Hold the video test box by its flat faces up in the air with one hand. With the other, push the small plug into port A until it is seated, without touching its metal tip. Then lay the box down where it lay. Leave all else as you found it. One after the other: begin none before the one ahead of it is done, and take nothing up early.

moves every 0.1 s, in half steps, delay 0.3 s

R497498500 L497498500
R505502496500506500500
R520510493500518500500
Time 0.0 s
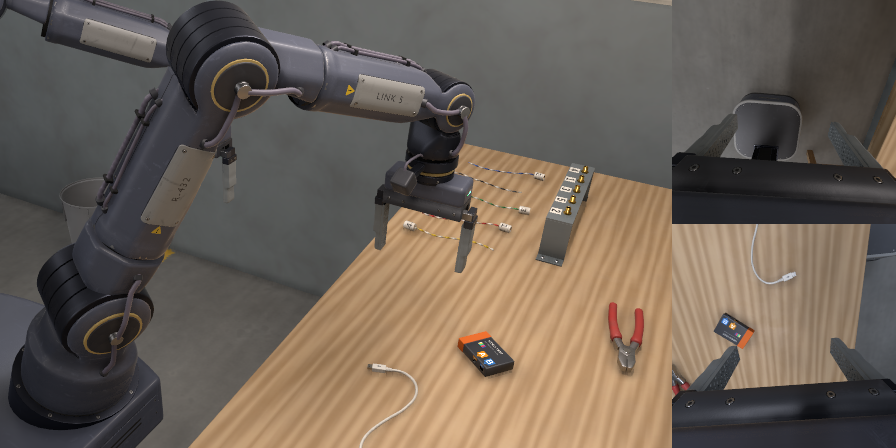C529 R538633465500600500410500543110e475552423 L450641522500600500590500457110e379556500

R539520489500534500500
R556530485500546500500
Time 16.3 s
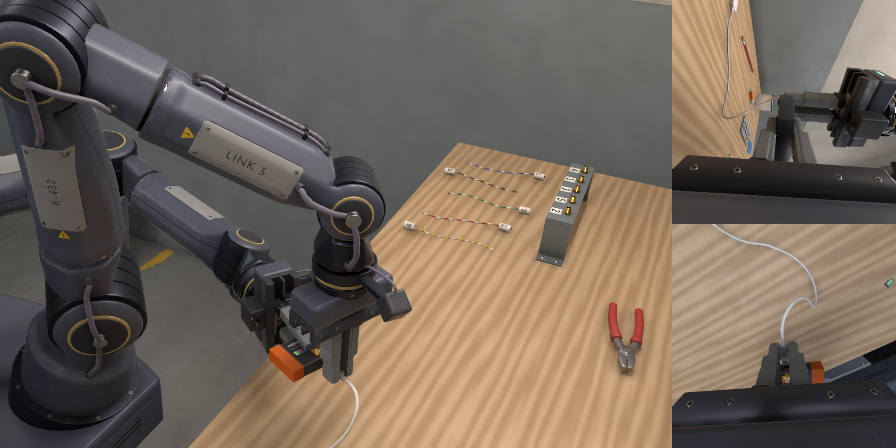C529 R509640410500600501423501437010e440545404 L502640417547500412499400499016e413627517

R492498503
R494498505
R490500507
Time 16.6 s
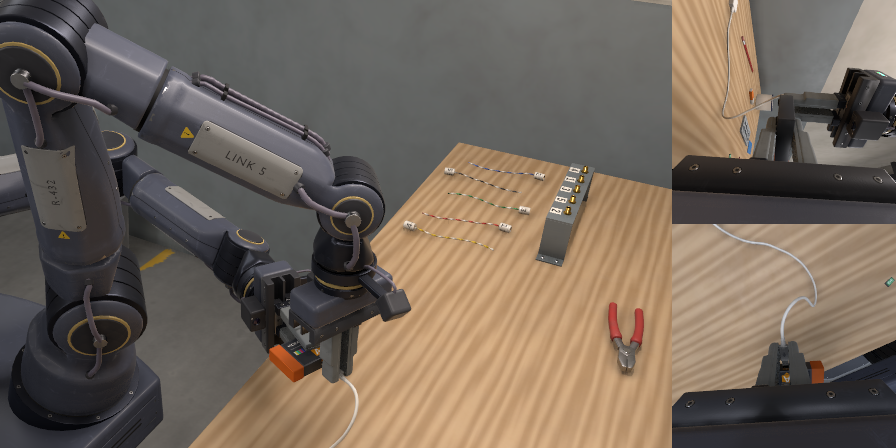C529 R509640410500600501423501437010e439545403 L502640417547500412499400499016e413627517

R489500508500500500500
hold
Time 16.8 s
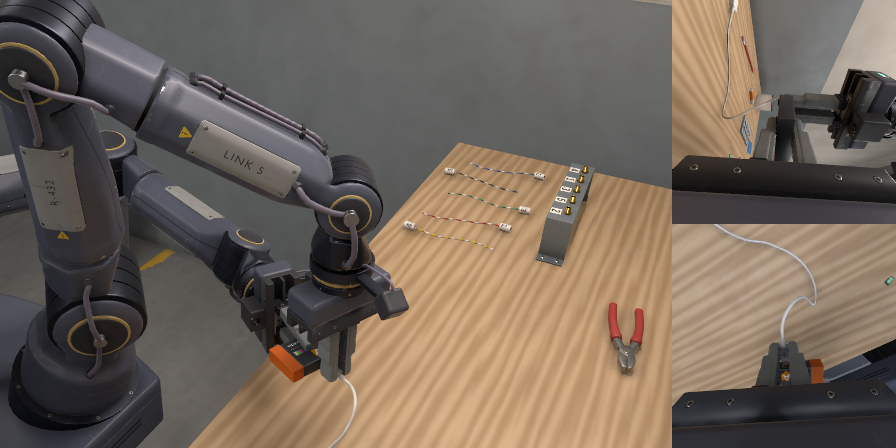C529 R508640411501600501423501437010e439545403 L502640417547500412499400499016e413627517

hold
hold
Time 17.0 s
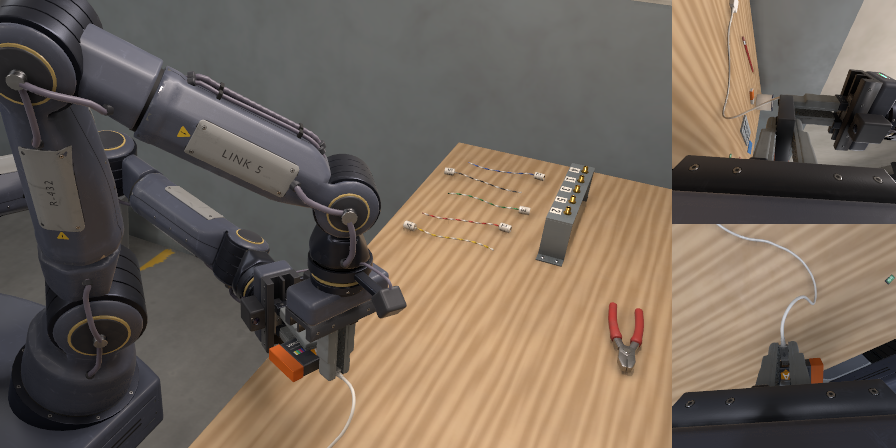C529 R508640411501600500423501437010e438545403 L502640418547500412499400499016e413627517

R489500508
R485500514
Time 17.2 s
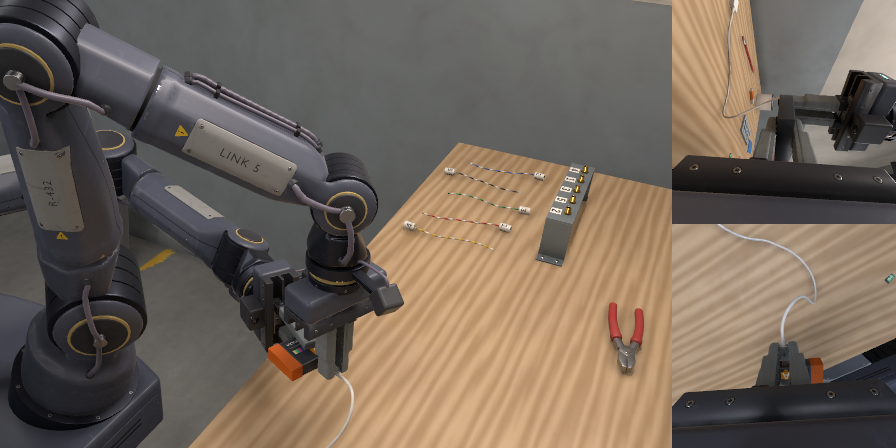C529 R508640411501600500423501437010e438545403 L501640418547500412499400499016e413627518

R482500516e495498504
R482500516
R485500514
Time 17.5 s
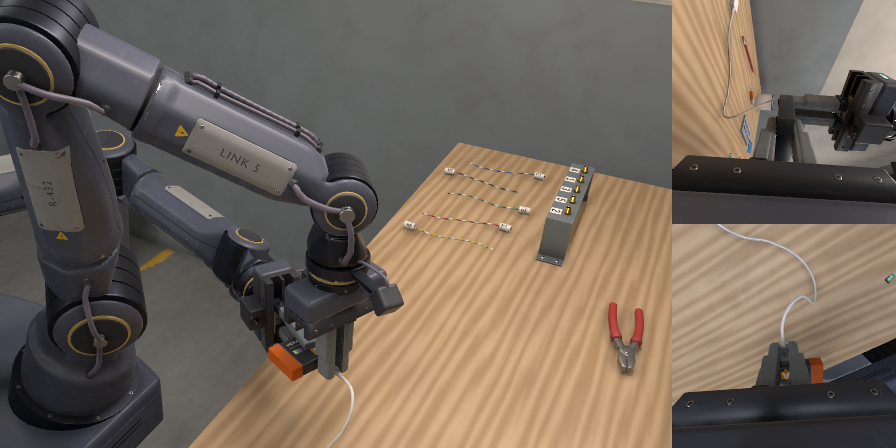C529 R507640412502600500423501437010e437545403 L501640418547500412499400499016e413627518

hold
R491500504
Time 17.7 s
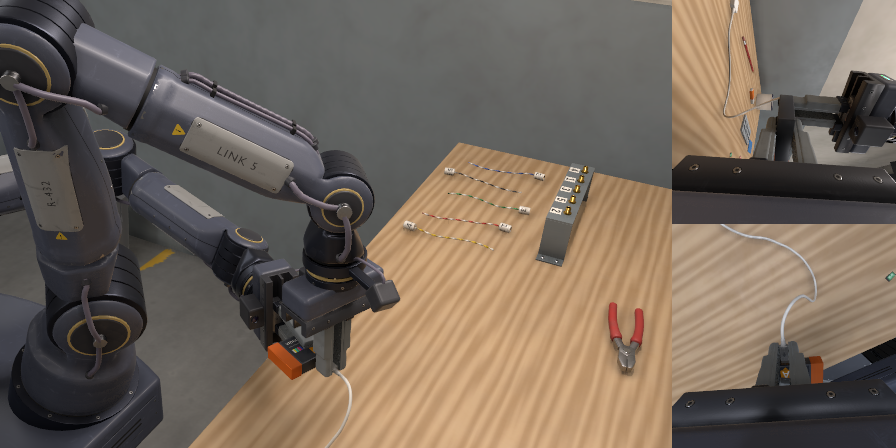C529 R507640413502600500423501437010e437545403 L501640418547500412499400499016e413627518

R496500498
R501500492
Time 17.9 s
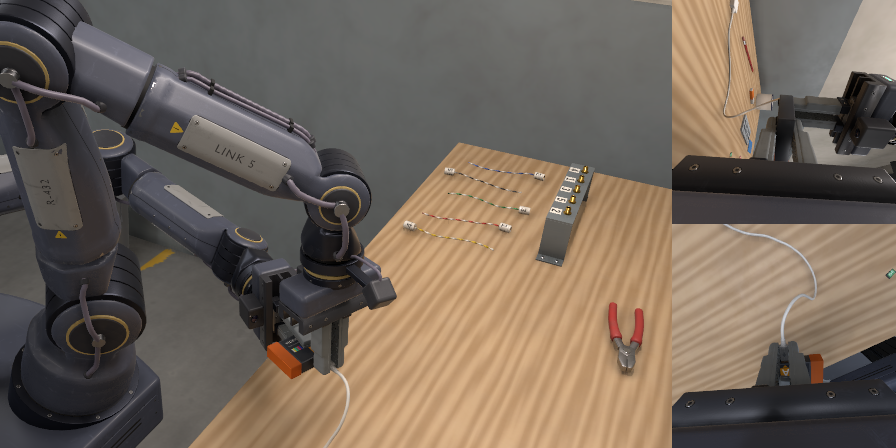C529 R506640413502600499422501437010e436545403 L501640419547500412499400500016e412627518

R504500489
hold
